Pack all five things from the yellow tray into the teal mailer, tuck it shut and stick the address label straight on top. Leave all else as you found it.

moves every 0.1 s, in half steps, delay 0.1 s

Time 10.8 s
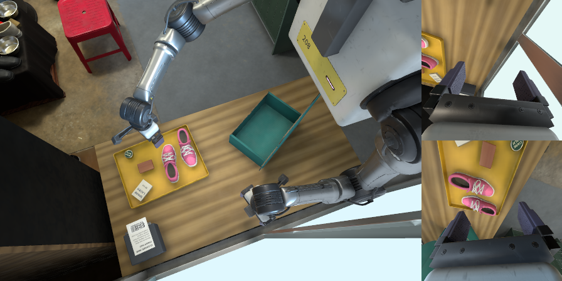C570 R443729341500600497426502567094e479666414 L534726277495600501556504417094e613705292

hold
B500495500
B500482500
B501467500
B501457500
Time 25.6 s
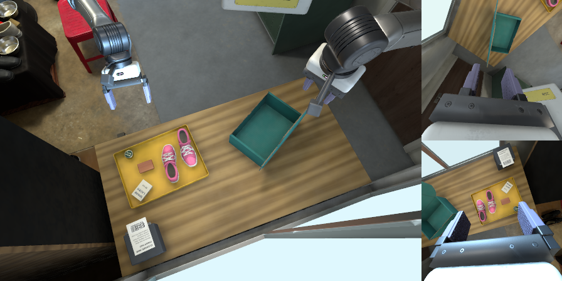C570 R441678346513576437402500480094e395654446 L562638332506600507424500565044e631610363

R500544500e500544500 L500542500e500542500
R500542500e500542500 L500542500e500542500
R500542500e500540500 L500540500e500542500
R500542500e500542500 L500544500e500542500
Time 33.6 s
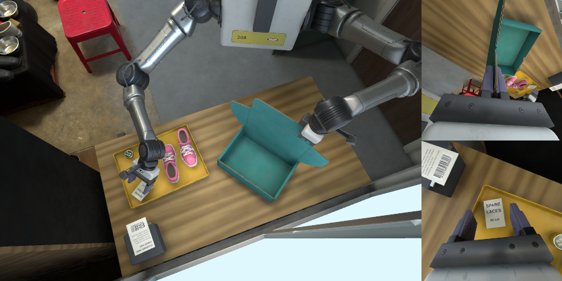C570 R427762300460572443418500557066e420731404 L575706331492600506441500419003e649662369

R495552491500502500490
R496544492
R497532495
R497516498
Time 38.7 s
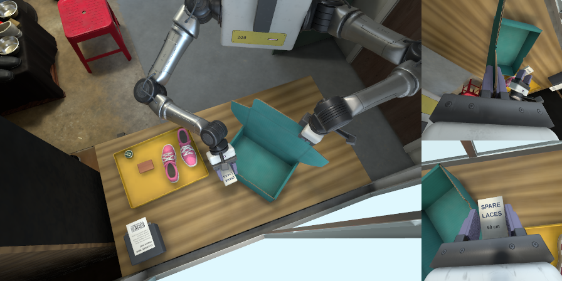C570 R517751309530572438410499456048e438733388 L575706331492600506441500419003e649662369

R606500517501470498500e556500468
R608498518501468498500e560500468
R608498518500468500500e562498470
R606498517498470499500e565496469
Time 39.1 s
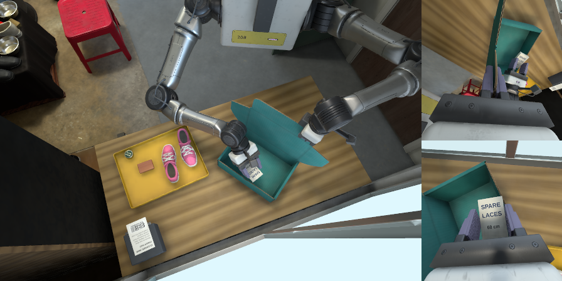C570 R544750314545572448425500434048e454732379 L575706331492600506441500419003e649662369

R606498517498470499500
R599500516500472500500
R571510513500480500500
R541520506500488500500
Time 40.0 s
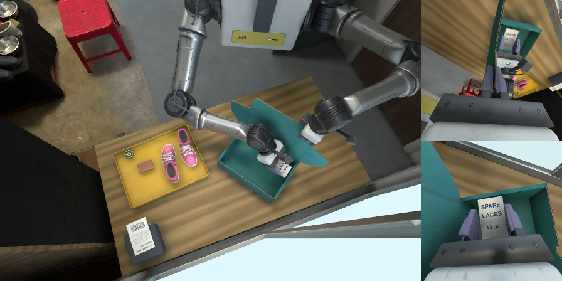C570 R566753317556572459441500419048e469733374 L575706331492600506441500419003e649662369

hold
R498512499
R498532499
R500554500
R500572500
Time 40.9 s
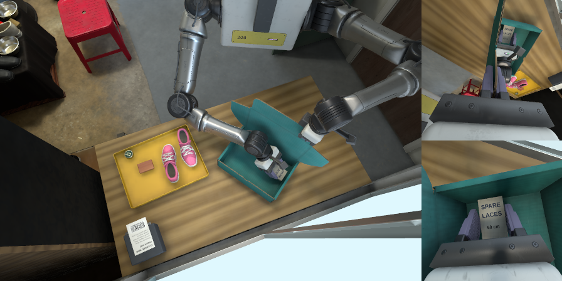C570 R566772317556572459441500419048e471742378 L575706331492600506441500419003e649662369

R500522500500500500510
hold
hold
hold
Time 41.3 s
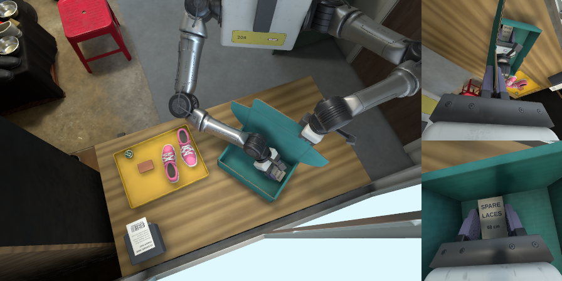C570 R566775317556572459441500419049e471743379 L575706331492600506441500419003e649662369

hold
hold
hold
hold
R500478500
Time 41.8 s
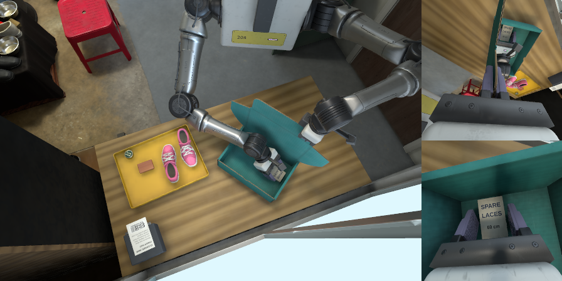C570 R566776317556572459441500419058e471743379 L575706331492600506441500419003e649662369

R500454500
R500428497
R496416499500500500518
R477410500500502500500
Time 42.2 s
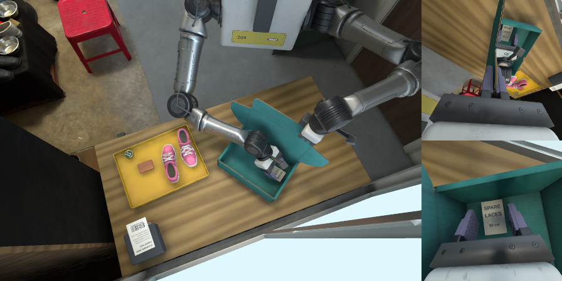C570 R566767317556572459441500419058e470739377 L575706331492600506441500419003e649662369

R453422501502506501500
R424454504502510501500
R402484505500512500500
R392502505500512500500e412496535
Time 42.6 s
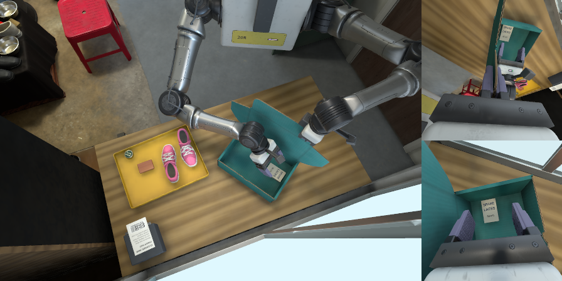C570 R554750317553572456437500423076e456733378 L575706331492600506441500419003e649662369

R391506503502512501500
R391506503502512501500
R392506505502512501500
R394506506502512501500
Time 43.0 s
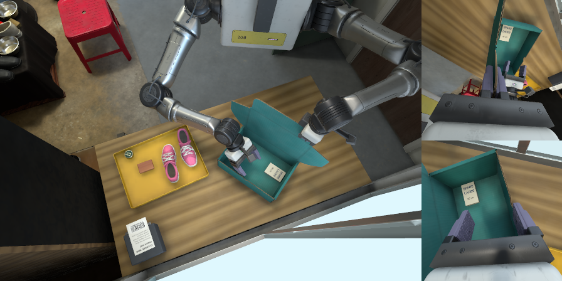C570 R530751319549573452430500429076e438732387 L575706331492600506441500419003e649662369

R392506505500512500500
R392506505500512500500
R392504505502512501500e435480554
R394504503502512501500e438476553
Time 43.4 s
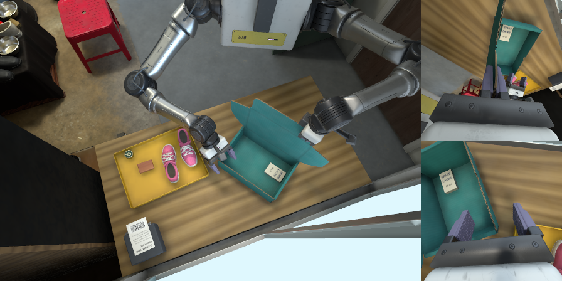C570 R506752320544573448423500436076e424729399 L575706331492600506441500419003e649662369

R394504503502512501500
R392506505502512501500
R391506506500514500500
R392506505500514500500
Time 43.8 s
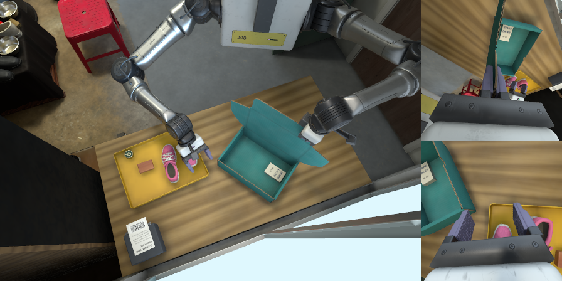C570 R483753321538574445418500443076e412725412 L575706331492600506441500419003e649662369

R392504505502512501500
R392504505502512501500
R392504505500512500500
R392506505500512500500e474472543
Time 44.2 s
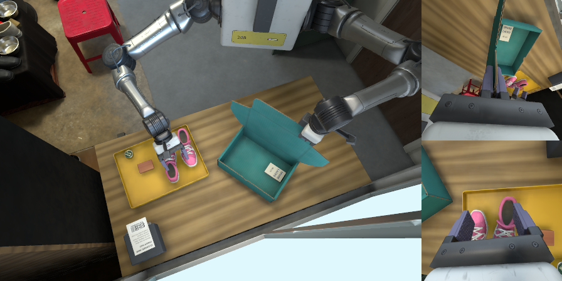C570 R462754322533574442413500450076e406721420 L575706331492600506441500419003e649662369

R392506505502514501500
R392508505502514501500
R402514505502512501500
R434524504502510501500
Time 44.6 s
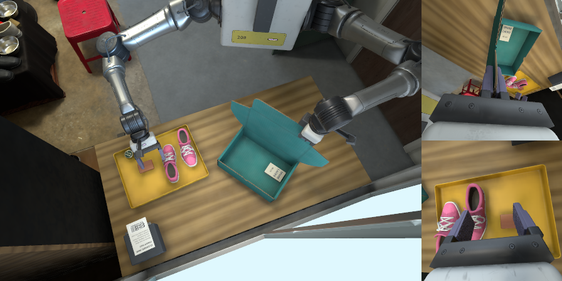C570 R438756323527575439409500459076e402716429 L575706331492600506441500419003e649662369

R466532501500508500500
R487524500
hold
hold
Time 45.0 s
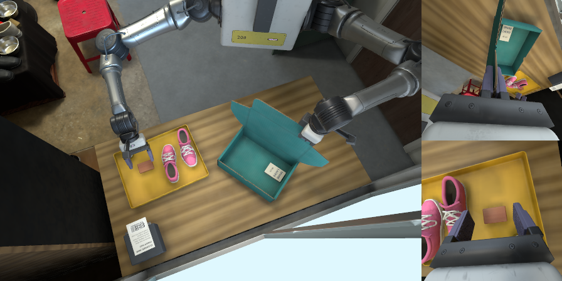C570 R428761324524575438407500464076e401716432 L575706331492600506441500419003e649662369

hold
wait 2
R501500498
hold
hold
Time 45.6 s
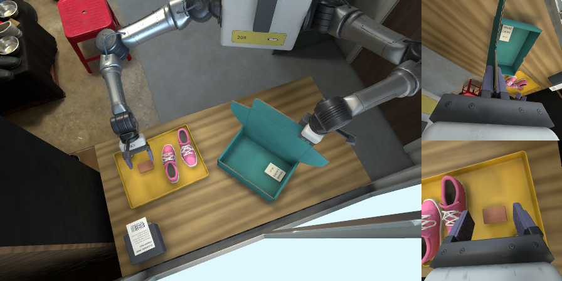C570 R429761324524575438407500464076e401716432 L575706331492600506441500419003e649662369

hold
R502518497
R505540494
R506552492
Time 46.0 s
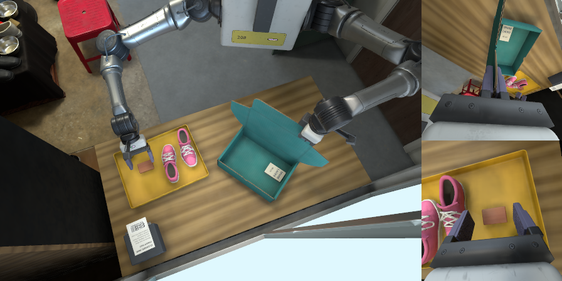C570 R429764323524575438407500464076e401717431 L575706331492600506441500419003e649662369

R505552491500502500495
R503544492
R501532493
R501518496500500500495
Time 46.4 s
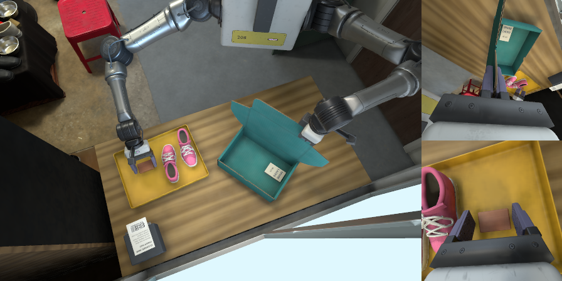C570 R430774321523575438406500465071e403722429 L575706331492600506441500419003e649662369

hold
R500500500500500500495
hold
R500498500500500500495
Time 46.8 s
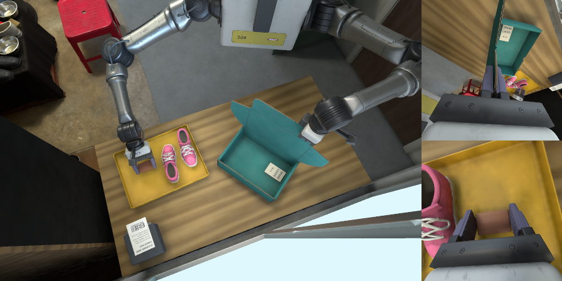C570 R430776321523575438406500465064e404723428 L575706331492600506441500419003e649662369

hold
hold
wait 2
R500478500
R500452500
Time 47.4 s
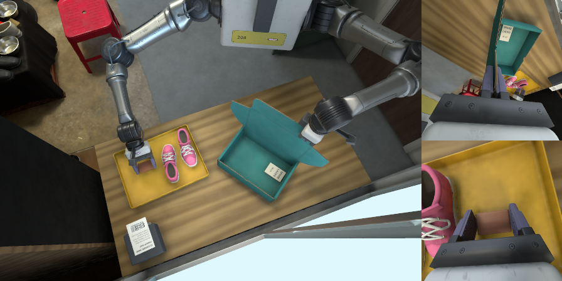C570 R430775321523575438406500465063e404723428 L575706331492600506441500419003e649662369

R500426500500496500500
R508412499500492500500
R532416497500488500500
R562432495500486500500
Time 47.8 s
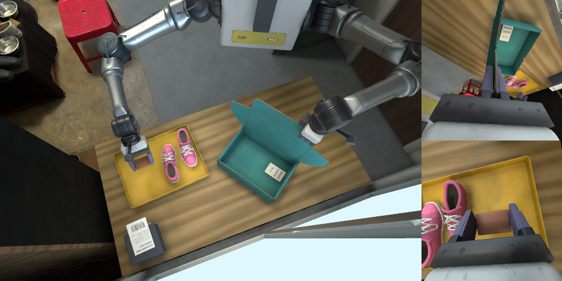C570 R431758321526575439408500461063e402718429 L575706331492600506441500419003e649662369

R589460496500486500500e508494473
R603484494500488500500
R608498495500488500500
R608502495500488500500
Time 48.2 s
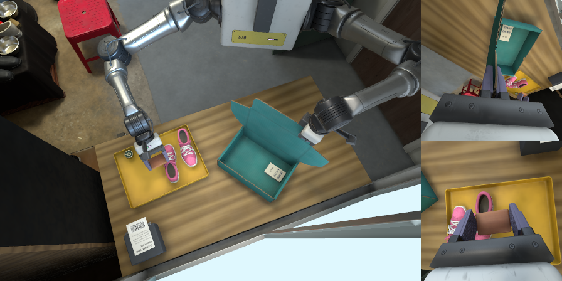C570 R451751320531575442412500452063e404717423 L575706331492600506441500419003e649662369

R608500495500488500500
R608498495500488500500
R606498494500488500500
R606498494500488500500
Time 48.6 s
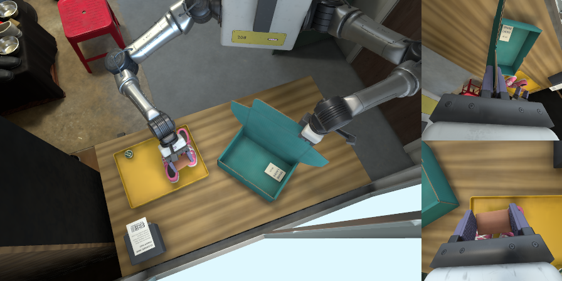C570 R477751319537575445417499444063e413723410 L575706331492600506441500419003e649662369

R608500495501488498500e544512443
R608498495498488499500
R608498495498490499500
R608498495500490500500
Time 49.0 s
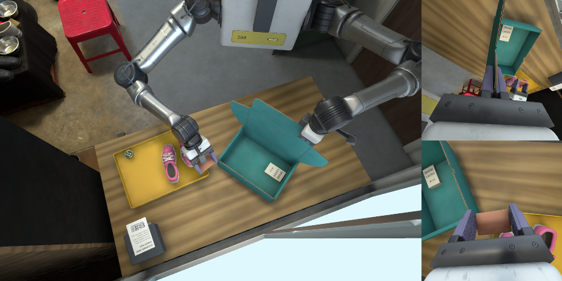C570 R498751318541575448422500437063e420725401 L575706331492600506441500419003e649662369

R608498495500488500500
R606498494500488500500
R605500496500488500500
R606500497500488500500
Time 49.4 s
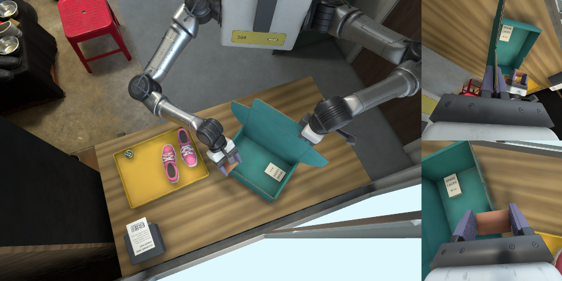C570 R524751316546575453428500430063e438729386 L575706331492600506441500419003e649662369

R608498495500490500500
R606496494500490500500
R605498496500488500500
R605500496500488500500e581492464
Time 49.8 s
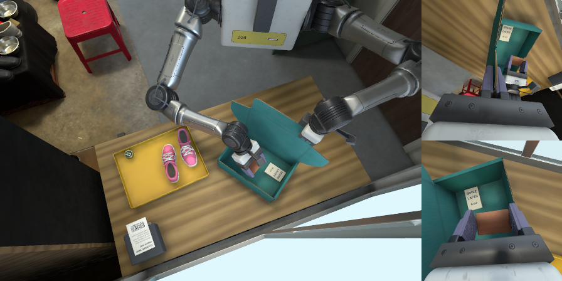C570 R548750315550575457435500424063e456730377 L575706331492600506441500419003e649662369

R605498496498490499500
R598500495498490499500
R571510497500492500500
R541518499500496500500
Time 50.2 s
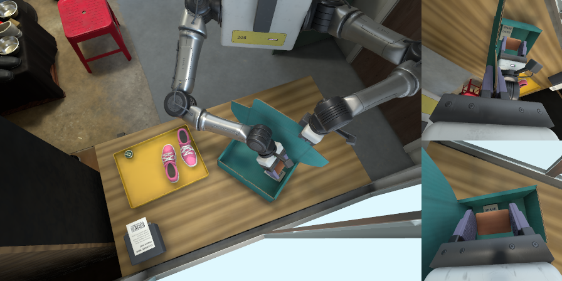C570 R568751314553575461440500420063e473729372 L575706331492600506441500419003e649662369

R516516500
hold
hold
hold
hold
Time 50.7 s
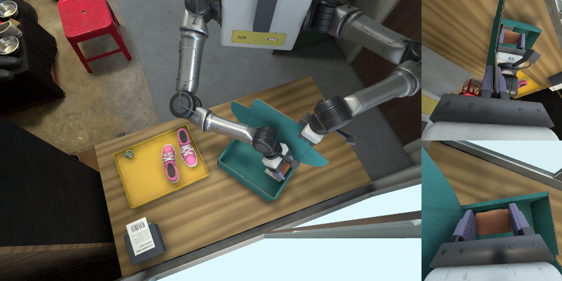C570 R570753314553575461441500419063e475730372 L575706331492600506441500419003e649662369

hold
R499500502
hold
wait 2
R498516499
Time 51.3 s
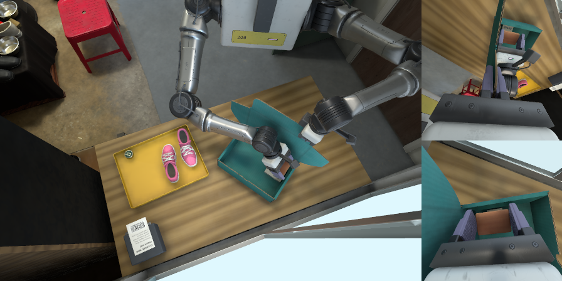C570 R570753315553575461441500419063e474730372 L575706331492600506441500419003e649662369

R498536499
R500556500
R500564503
R502556501
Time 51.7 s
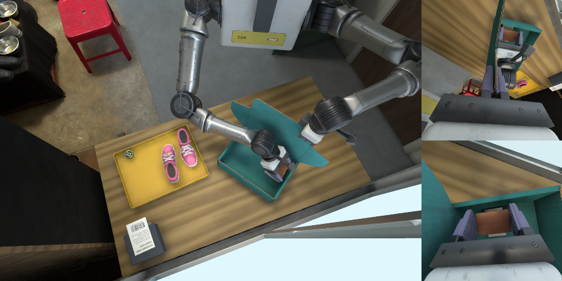C570 R570764314553575461441500419063e475735374 L575706331492600506441500419003e649662369

R500542500
R500530500
R500522500500500500512
R500512500
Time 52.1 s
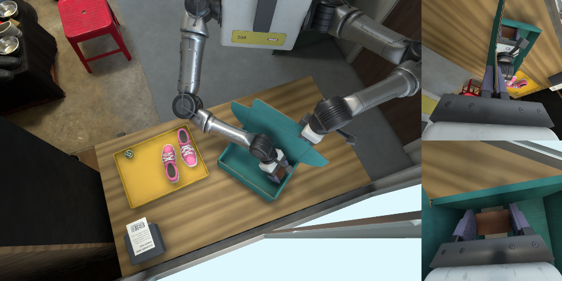C570 R570771314553575461441500419063e475738375 L575706331492600506441500419003e649662369

hold
hold
hold
R500500500
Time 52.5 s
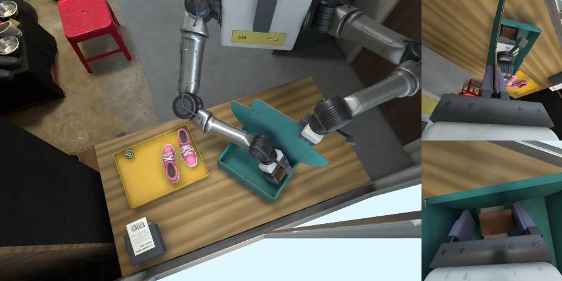C570 R570772314553575461441500419075e476739376 L575706331492600506441500419003e649662369

hold
hold
R500478500
R500454500
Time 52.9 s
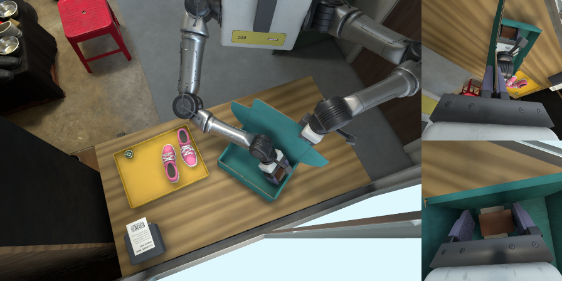C570 R570772315553575461441500419075e476739376 L575706331492600506441500419003e649662369

R498430499
R491418498500500500477
R465424503500502500500
R433442508500506500500
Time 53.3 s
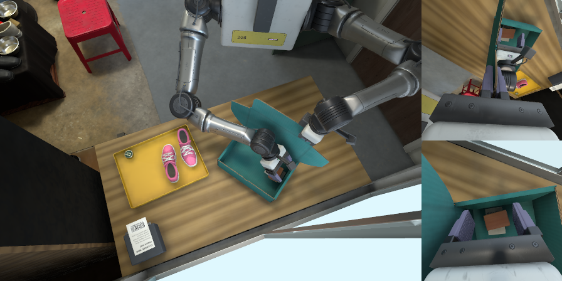C570 R567754315553575460440499420075e471731373 L575706331492600506441500419003e649662369

R409470513500508500500
R399494515502508501500
R396504516503510500500
R395506514500510500500
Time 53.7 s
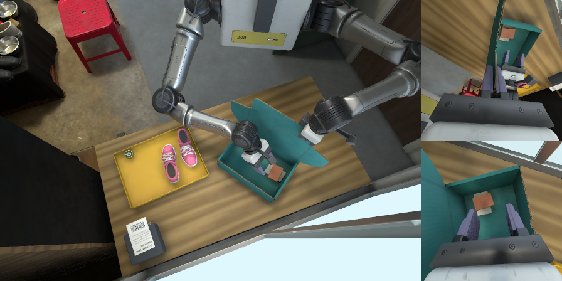C570 R545751318550575457435500424052e453731378 L575706331492600506441500419003e649662369

R396504513500508500500
R396504513500508500500e417492547
R395504514500510500500e419488551
R395506514500510500500e424488555
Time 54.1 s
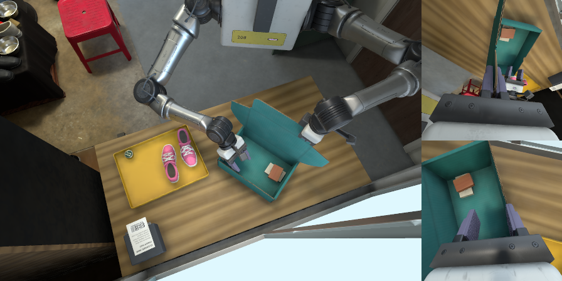C570 R522751321547575453430500429052e435730389 L575706331492600506441500419003e649662369

R395506514500510500500
R395504514502510501500
R395504514502508501500
R395504514500508500500
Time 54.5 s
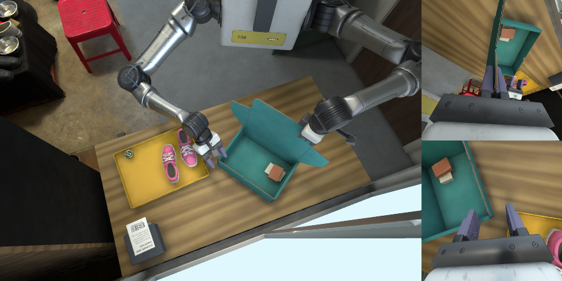C570 R502752324543575451425500434052e423728399 L575706331492600506441500419003e649662369

R395504514500510500500
R395504514500510500500
R396504513500510500500
R395504514500510500500
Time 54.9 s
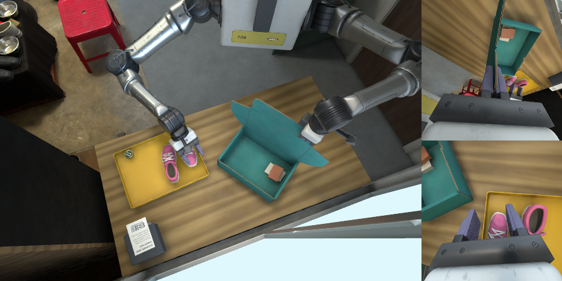C570 R479753327540575448421500439052e411723413 L575706331492600506441500419003e649662369

R395504514500510500500e462468562
R395506514500510500500e467462555
R395504514500508500500e473468555
R393504513502508501500e477472553
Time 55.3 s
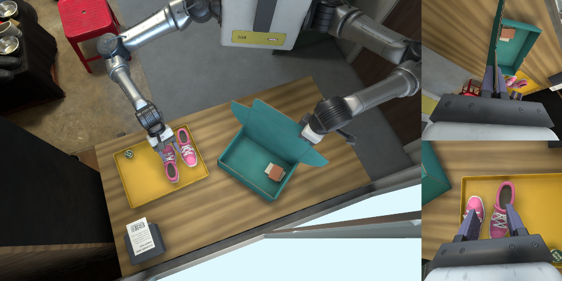C570 R453754331536575445416500445052e401715430 L575706331492600506441500419003e649662369

R395504514502510501500
R395504514500510500500
R394504516500510500500
R395504514500510500500
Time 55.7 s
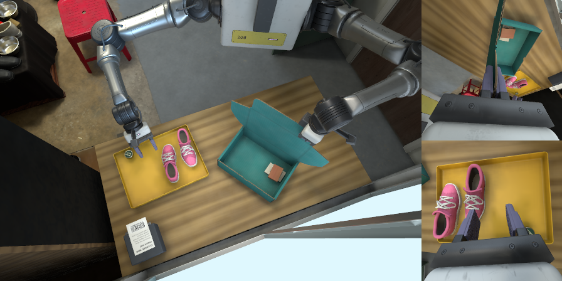C570 R430755334532575443413500452052e397709440 L575706331492600506441500419003e649662369

R398508514500510500500
R406514513500510500500
R434524509500508500500
R466530504499506502500
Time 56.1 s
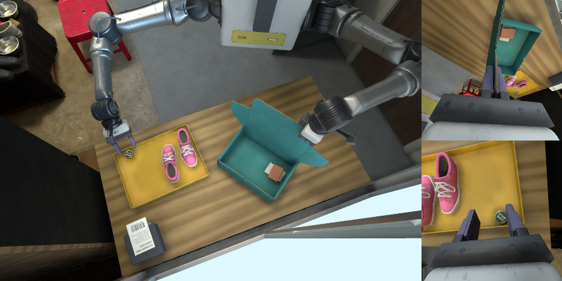C570 R411758337528575440409500458052e396707445 L575706331492600506441500419003e649662369

R489522501
R497508500
hold
hold
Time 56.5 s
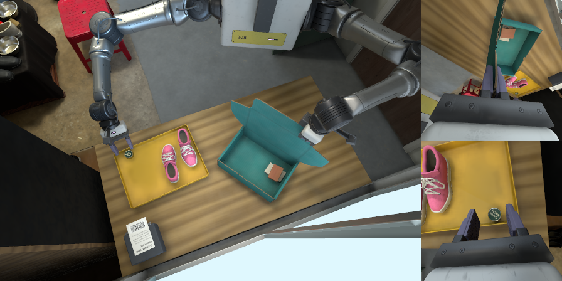C570 R409761337527575440409500459052e396708445 L575706331492600506441500419003e649662369

R504520495
R506540489
R508552486
R507552488500500500495
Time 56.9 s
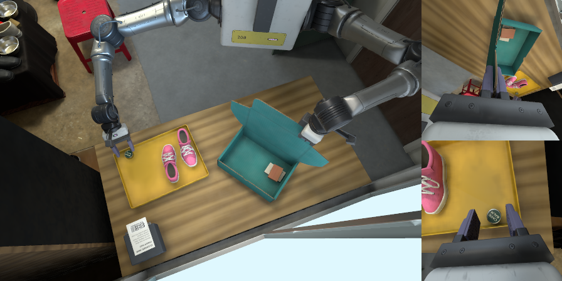C570 R410767336527575440409500459052e397710443 L575706331492600506441500419003e649662369

R505544491
R504534495
R502518497
hold
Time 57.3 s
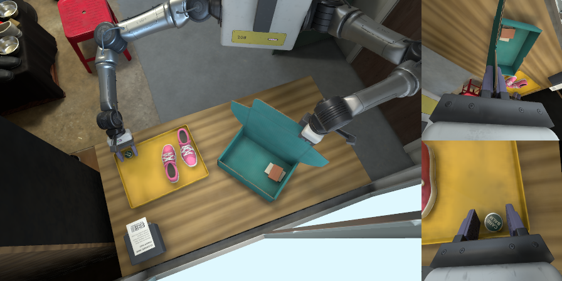C570 R411775334527575440409500459050e399715440 L575706331492600506441500419003e649662369

R498500499500500500495
hold
R500500500500500500495
hold
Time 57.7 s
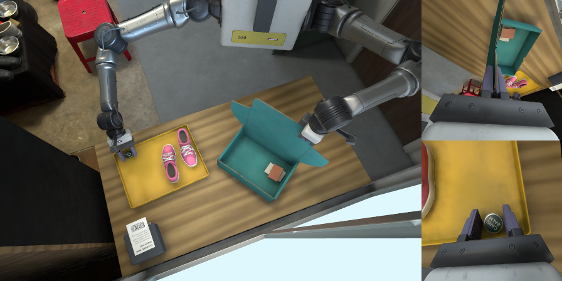C570 R411775334527575440409500459037e399716440 L575706331492600506441500419003e649662369

R500500500500500500495
hold
hold
R500476500
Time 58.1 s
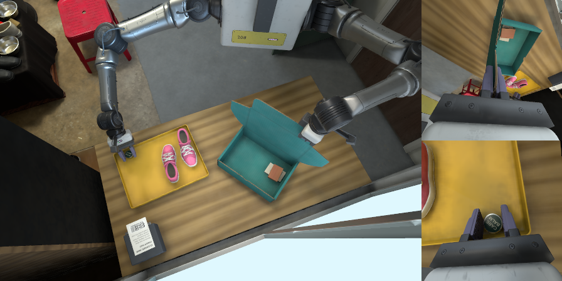C570 R411776334527575440409500459036e399716440 L575706331492600506441500419003e649662369

R500448500500500500495
R500420500500498500500
R510408497500494500500
R539414495500490500500
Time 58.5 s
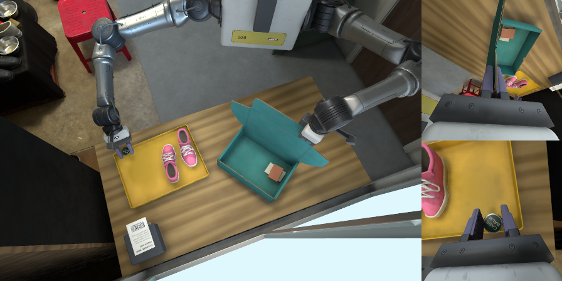C570 R411763334527575440409499458036e398712441 L575706331492600506441500419003e649662369

R573436491500488500500
R597466487500488500500
R608490485501490498500e509510466
R612498486501490498500
